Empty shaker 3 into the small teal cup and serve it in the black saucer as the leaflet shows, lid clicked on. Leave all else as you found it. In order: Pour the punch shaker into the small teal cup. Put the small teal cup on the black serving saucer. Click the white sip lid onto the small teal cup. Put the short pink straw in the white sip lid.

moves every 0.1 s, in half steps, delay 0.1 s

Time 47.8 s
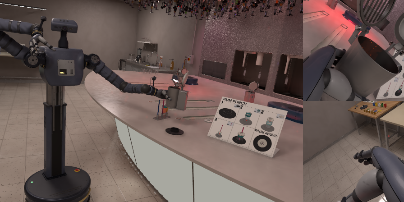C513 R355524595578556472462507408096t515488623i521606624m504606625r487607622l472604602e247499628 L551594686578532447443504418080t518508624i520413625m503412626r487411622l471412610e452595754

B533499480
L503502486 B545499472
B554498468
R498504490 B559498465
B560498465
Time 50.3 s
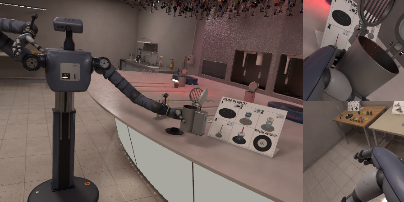C513 R356524551570556457444506417096t515488623i521606624m504606625r487607622l472604602e257498605 L569609602567531432428505431080t518508624i520413625m503412626r487411622l471412610e481599686

L507564512e460544479
L501558508499498498500e466536479
L500544504e472526478
L498536501e474522478
L496526501e478516483
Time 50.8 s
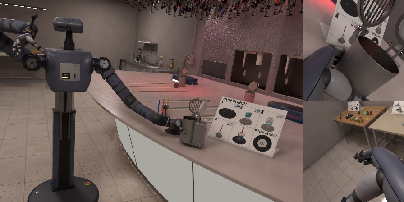C513 R356524551570556457444507418096t515488623i521606624m504606625r487607622l472604602e257499605 L571625604568529433429505430080t518508624i520413625m503412626r487411622l471412610e473608681

L496518501e484512487
hold
L496500501
hold
hold
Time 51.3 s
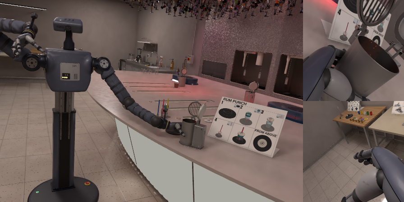C513 R356524551570556457444507417096t515488623i521606624m504606625r487607622l472604602e257498605 L571629604568529433429505430080t519508624i520413625m503412626r487411622l471412610e469610678

L498500501t500477504i500518499m501512499r500503500
Lt499500500i500501500m500501500r499500500
Lt500501499i500499500m500499500r500498500l500499500
Lt500501499i500498500m500498500r500497500l500497499
Lt500502498i500497500m500497500r500496500l500496499
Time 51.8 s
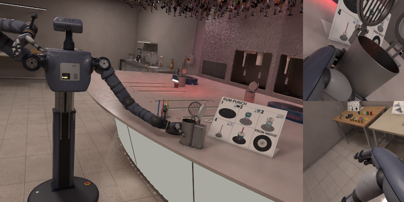C513 R356524551570556457444507417096t515488623i521606624m504606625r487607622l472604602e257498605 L571629604568529433429505430086t519511623i520411625m503410627r487409622l471411610e469610678

Lt499506497i500489500m500488499r500488500l500490496
Lt498516492i501473493m500476495r501480496l500480489
Lt499514493i501479494m501481495r501482496
Lt495507496i501489495m501488495r501488496
Lt498499500r500495498l500495496
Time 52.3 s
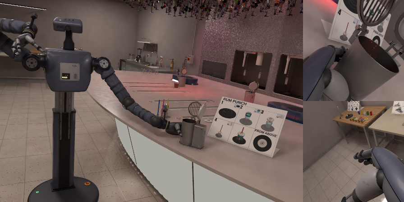C513 R355524551570556457444507417096t515488623i521606624m504606625r487607622l472604602e257498605 L571629604568529433429505430096t517526615i521386620m504388622r487388619l472392600e469610678

Lt500496503m500498499
Lt498496503l500497498
L500500500t499496502
Lt501497501
Lt501499500
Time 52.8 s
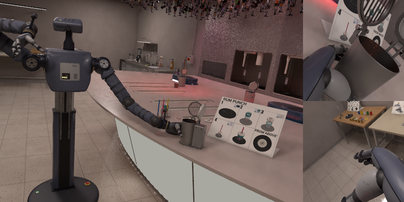C513 R355524551570556457444507417096t515488623i521606624m504606625r487607622l472604602e257498605 L571629604568529433429505430096t514521618i521386619m504386621r487385617l472389597e469610678

hold
hold
L502500499
hold
hold
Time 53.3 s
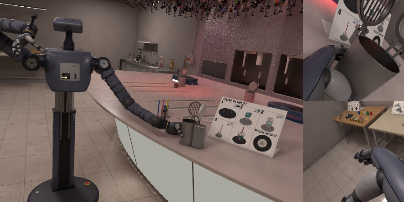C513 R355524551570556457444507417096t515488623i521606624m504606625r487607622l472604602e257498605 L571629604568529433429505430096t515521618i521386619m504386621r487385617l472388597e469610678

hold
L486498514e485514516
L473496530e472526534
L464494540e471526547
L461492543
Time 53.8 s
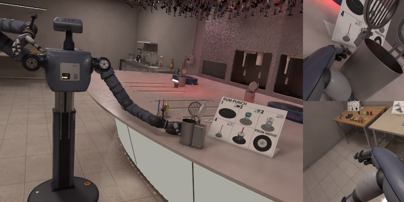C513 R355524551570556457444507417096t515488623i521606624m504606625r487607622l472604602e257499605 L567629608568529433429505430096t515521618i521386619m504386621r487385617l472388597e466613682

L452492548
L449492552
L451490551
L458492542e479504557
L477496524
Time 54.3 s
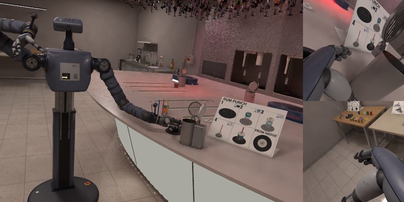C513 R355524551570556457444507417096t515488623i521606624m504606625r487607622l472604602e257498605 L554626621568529433429505430096t515521618i521386619m504386621r487385617l472388597e458618698

L494498507
hold
hold
hold
hold
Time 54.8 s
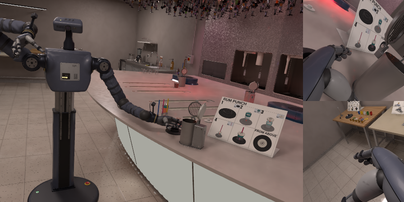C513 R355524551570556457444507417096t515488623i521606624m504606625r487607622l472604602e257498605 L553626622568529433429505430096t515521618i521386619m504386621r487385617l472388597e457617702

Lt500499500
Lt500498502i501502502m501501501r500508502l500501501
Lt500495503i502505503m501504502r500542500l501522510
Lt500492504i502507504m502506504r502569475l505555504
Li502506503m502507504r502560454l507569476
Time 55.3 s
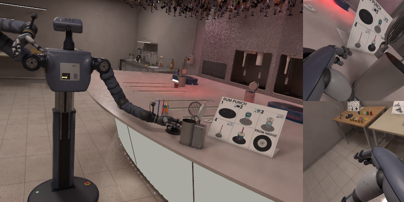C513 R355524551570556457444507417096t515488623i521606624m504606625r487607622l472604602e257498605 L553626622568529433429505430096t515518621i523389622m505388622r487413620l473402605e457617702

Lt500496502r503531452l505547455
Ll503518460
Ll501502484
Lr500500497l501500498
L500494511500498500500t500492502i500513502m500508500r500500498l501499497
